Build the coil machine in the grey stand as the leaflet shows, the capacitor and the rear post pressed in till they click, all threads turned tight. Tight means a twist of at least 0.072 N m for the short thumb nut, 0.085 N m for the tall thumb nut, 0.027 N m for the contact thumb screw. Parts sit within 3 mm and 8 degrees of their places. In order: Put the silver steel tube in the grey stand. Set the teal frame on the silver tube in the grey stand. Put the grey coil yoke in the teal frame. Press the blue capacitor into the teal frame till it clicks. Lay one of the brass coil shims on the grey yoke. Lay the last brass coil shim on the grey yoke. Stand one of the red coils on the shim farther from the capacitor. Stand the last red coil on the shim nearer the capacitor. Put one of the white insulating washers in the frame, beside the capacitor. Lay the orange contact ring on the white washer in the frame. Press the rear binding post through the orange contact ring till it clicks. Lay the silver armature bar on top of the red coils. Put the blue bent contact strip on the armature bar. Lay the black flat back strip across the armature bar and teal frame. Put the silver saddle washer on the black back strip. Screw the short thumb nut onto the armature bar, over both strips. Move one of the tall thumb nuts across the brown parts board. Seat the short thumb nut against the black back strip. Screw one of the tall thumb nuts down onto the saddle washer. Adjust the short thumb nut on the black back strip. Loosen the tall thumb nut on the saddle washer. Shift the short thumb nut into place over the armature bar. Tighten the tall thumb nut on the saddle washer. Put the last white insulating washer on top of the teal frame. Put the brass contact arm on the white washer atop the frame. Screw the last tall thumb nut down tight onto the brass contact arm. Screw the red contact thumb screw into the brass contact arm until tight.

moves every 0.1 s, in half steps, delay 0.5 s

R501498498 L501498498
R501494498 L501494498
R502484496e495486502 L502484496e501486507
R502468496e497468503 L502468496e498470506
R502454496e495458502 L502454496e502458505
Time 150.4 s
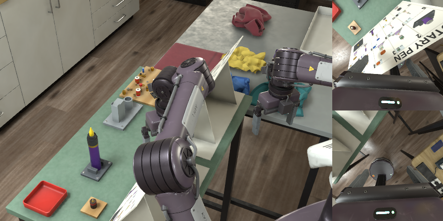C540 R582710484500600500592500538110e643639437 L504700452500600500593500538110e502636375

R502446496e489456500 L502446496e512456507
R501452498e491460501 L501452498e508458508
R501458498e492460503 L501458498e503462508
R501462498e494462504 L499462497e500462506
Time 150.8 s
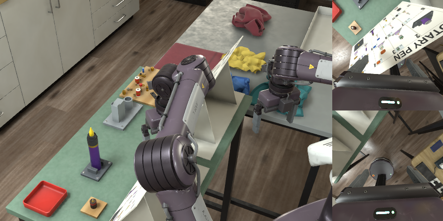C540 R582707484500600500592500538110e643638436 L504698452500600500593500538110e503634375

R501460498e494462504 L501462498e500462506
R501458498e494462504 L501460498e501462507
R501460498e494462504 L502460496e501462507
R502466496e496464505 L502464496e498464506
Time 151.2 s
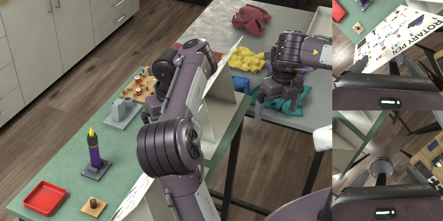C540 R583696484500600500592500538110e643628436 L504687452500600500593500538110e504624375

R502476496e499470508 L501476498e491470505
hold
hold
hold
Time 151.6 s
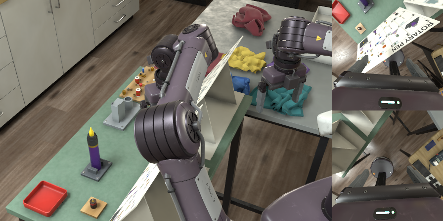C540 R582687484500600500592500538110e643619436 L504678452500600500593500538110e504615375

L502496496
hold
E503501
E518505
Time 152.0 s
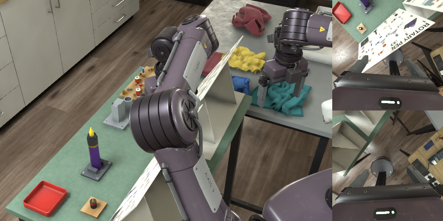C540 R582684484500600500592500538110e643613437 L504675452500600500593500538110e502609375

E544511
E576519
E606527
E630533
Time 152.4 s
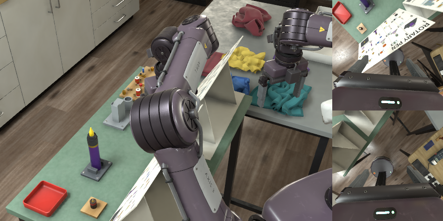C540 R583684484500600500592500538110e643613437 L504674452500600500593500538110e502609375

E647537
E655539
E654539
E643537
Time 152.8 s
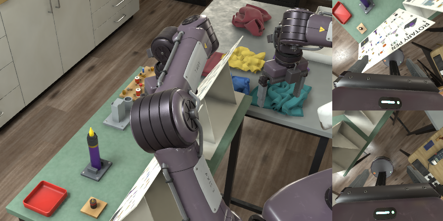C540 R582684484500600500592500538110e643613437 L504674452500600500593500538110e502609375

E624532
E597525
E564516
hold
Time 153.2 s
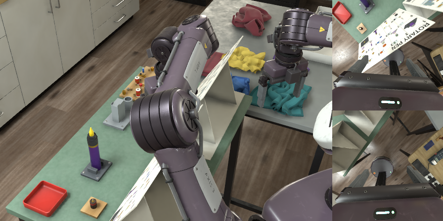C540 R582684484500600500592500538110e643613437 L504674452500600500593500538110e502609375

hold
hold
hold
hold
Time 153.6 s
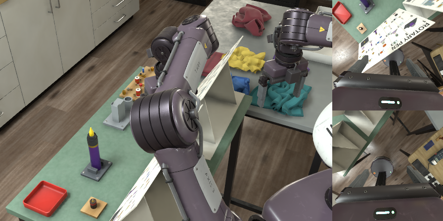C540 R582684484500600500592500538110e643613437 L504674452500600500593500538110e502609375

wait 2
E493500
E473499
E444498
E412496
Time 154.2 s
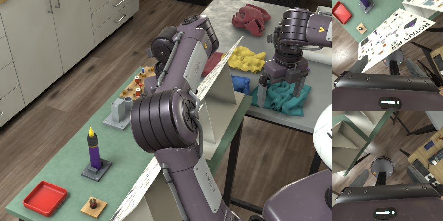C540 R582684484500600500592500538110e643613437 L504674452500600500593500538110e502609375

E383495
E362494
E351494
E351494
E361495
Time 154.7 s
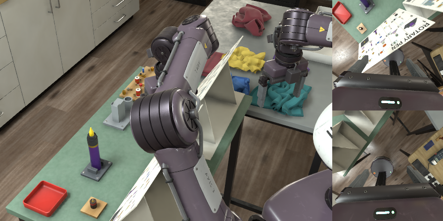C540 R582684484500600500592500538110e643613437 L504674452500600500593500538110e502609375

E381496
E410497
E444498
hold
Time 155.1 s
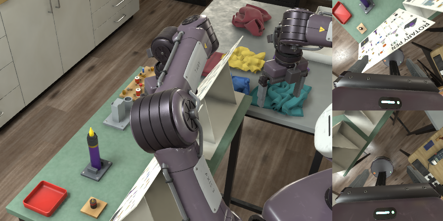C540 R582684484500600500592500538110e643613437 L504674452500600500593500538110e502609375

hold
hold
hold
hold
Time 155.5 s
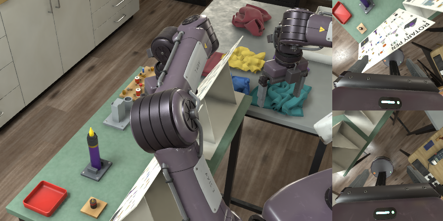C540 R582684484500600500592500538110e643613437 L504674452500600500593500538110e502609375

hold
hold
B498503496
B493510487
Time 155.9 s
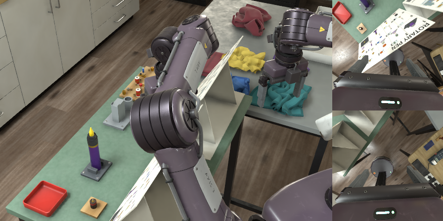C540 R582683484500600500592500538110e643613437 L504674452500600500593500538110e502609375

B487519476
B482527465
B477534456
B473541448
B470547440
B468551434
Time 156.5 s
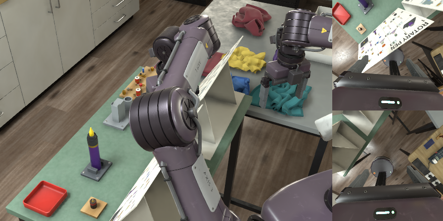C540 R585684483500600499593501536110e644613434 L506675453500600500594500535110e501609374

B466553431
B465556429
B465557428
B465556429
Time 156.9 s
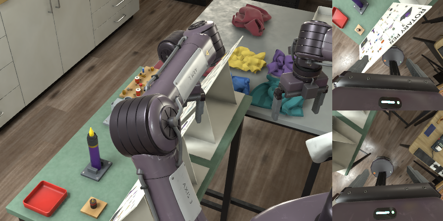C540 R591683465500600500598500522110e643613412 L509674447500600500598500521110e494609371

B466553432
B469549436
B472545442
B475539450
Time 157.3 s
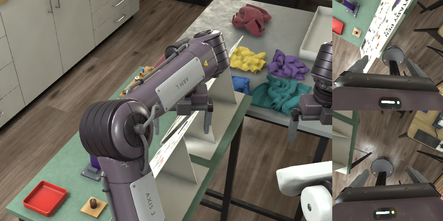C540 R597684440500600500600500500110e636613377 L513674440500600500600500500110e482609369

B479532458
B483524468
B488516478
B494508489
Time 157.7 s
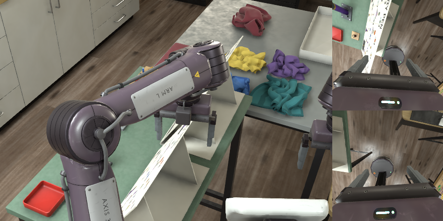C540 R596683415500600500598500480110e622613345 L514674432501600500598500479110e470609369

B499503497
B499503499
B498507497
B497512494
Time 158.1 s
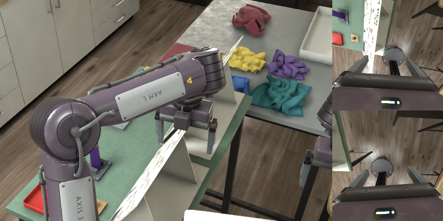C540 R594683401500600500595500468110e610613327 L514674428501600500595499468110e463609371

B495516493
B494519491
B493522489
B492526488
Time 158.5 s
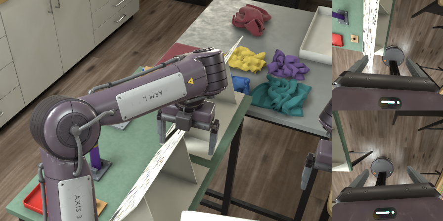C540 R595684400499600500594500467110e608613324 L515675428500600500594500466110e461609371

B491530486
B491533484
B490536483
B489539482
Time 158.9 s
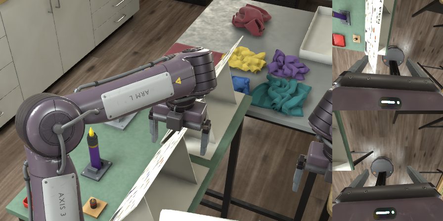C540 R588683398500600500594500465110e601613322 L509674428500600500593500464110e455609373

B488543480
B487546479
B486548477
B486550476
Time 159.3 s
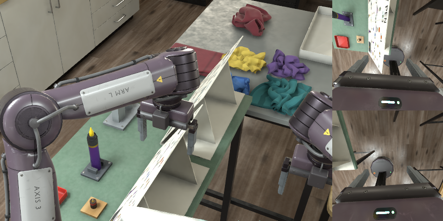C540 R581684396499600500592500461110e589613319 L503674429500600500592500461110e446609376

B486553475
B485556474
B484558473
B483559472
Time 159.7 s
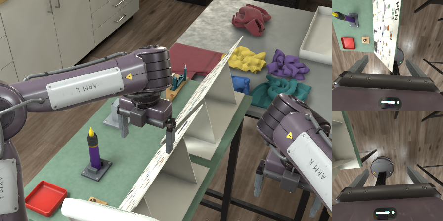C540 R565684393500600500589500455110e570613316 L489674431500600500589500454110e431609382

B483561471
B483563471
B483564470
B482565469
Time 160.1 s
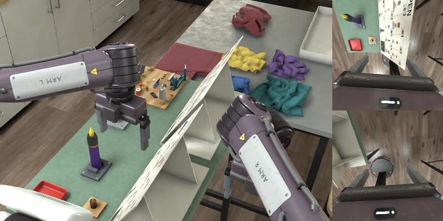C540 R547684391499600500585500448110e547613314 L475674435500600500585500447110e413609390

B482566469
B482567469
B482567468
B482567468
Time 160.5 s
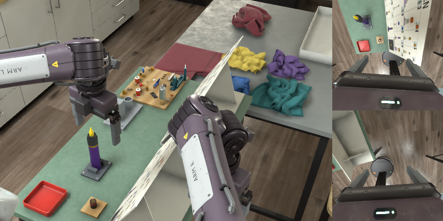C540 R526683390500600500580500440110e520613313 L459674440500600500580500440110e394609401

B481567469
B481567469
B482567468
B482567468
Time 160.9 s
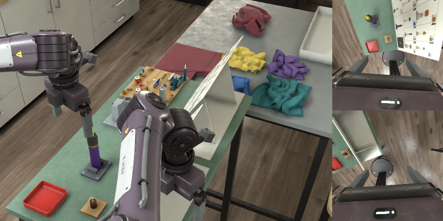C540 R505684391500600500574500433110e491613315 L442674448500600500574500432110e374609415

B482566469
B483564470
B483563471
B483562471
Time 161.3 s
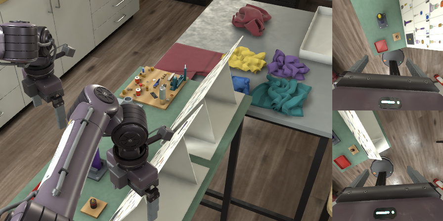C540 R482683394500600500567500426110e462613320 L426674457500600500567500426110e355609431

B483560472
B484558473
B485556474
B485554474
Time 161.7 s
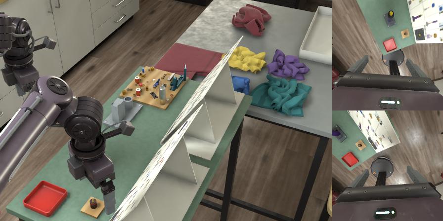C540 R461683400500600500560500420110e434613328 L411674468500600500559500419110e338609449

B485551475
B486549477
B487546479
B488543480
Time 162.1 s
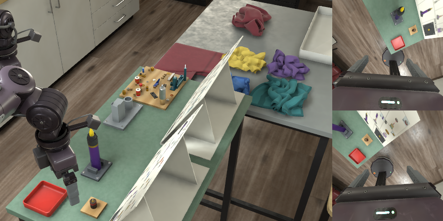C540 R443683407500600500552500415110e409613338 L399674479500600500552500415110e324609466

B489541481
B489538482
B490534483
B491530485
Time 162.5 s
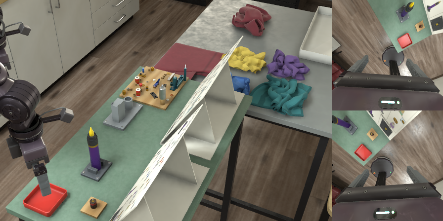C540 R428683413500600500546500411110e388613348 L389674489500600500546500411110e313609482

B492527487
B493524489
B494520491
B496516493
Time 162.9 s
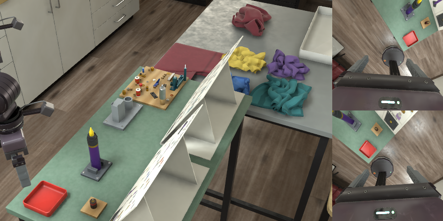C540 R416683420500600500541500409110e372613357 L382674497500600499540499408110e305609495

R499500497 B497513494
B497509495
B498505497
hold
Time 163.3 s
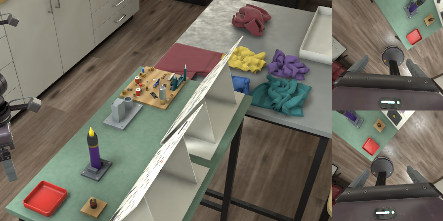C540 R409683424500600500537500407110e361613363 L377674503500600500537500407110e301609505

hold
hold
hold
hold
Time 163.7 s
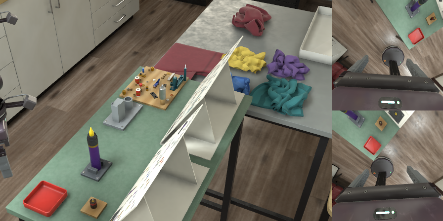C540 R406684426500600500536500407110e357613366 L376674505500600499535499406110e299609509

hold
hold
B501503498
B503508495
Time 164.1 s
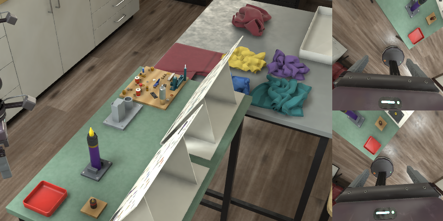C540 R406684426500600500535500407110e356613367 L376674505500600500535500406110e298609509

B505513493
B507518490
B510522487
B512526485
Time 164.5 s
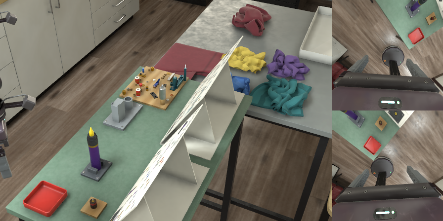C540 R406684426500600500535500406110e356613367 L376674505500600500535500406110e298609509

B513531483
B514535480
B516539477
B518542475
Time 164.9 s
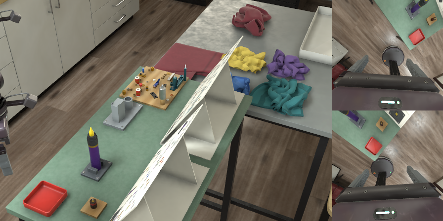C540 R406684429500600500533500406110e355613371 L378674509500600500533500405110e300609515

B520546474
B521549472
B523553470
B524555468
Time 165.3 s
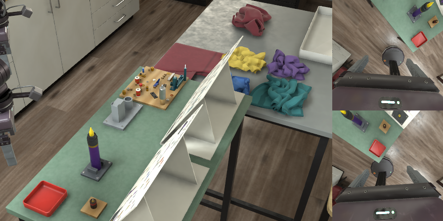C540 R407684437500600500528500404110e353613381 L384674519500600500527500404110e306609528

B525557466
B526559465
B527562465
B528563464
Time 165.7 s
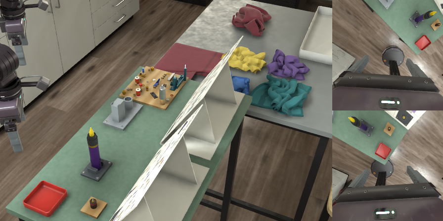C540 R409684448500600500520500402110e351613397 L391674530500600500520500402110e316609547

B529564463
B529564462
B529565462
B529566462
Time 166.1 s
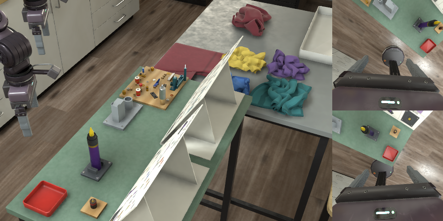C540 R413684462500600500510500401110e350613417 L404674546500600500510500400110e331609570

B529566462
B528565462
B528564463
B528563463
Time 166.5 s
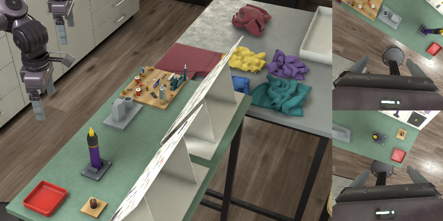C540 R420684479500600500497500400110e351613440 L422674564500600500497500400110e350609594

B527561464
B526559465
B525557467
B524555468
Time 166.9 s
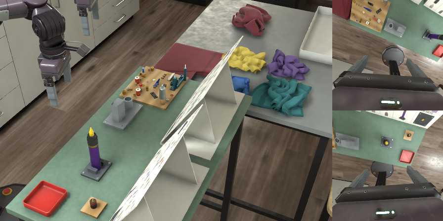C540 R428684494500600500485500401110e355613463 L440674578500600500485500401110e372609616

B523552470
B522550471
B520546473
B518542476
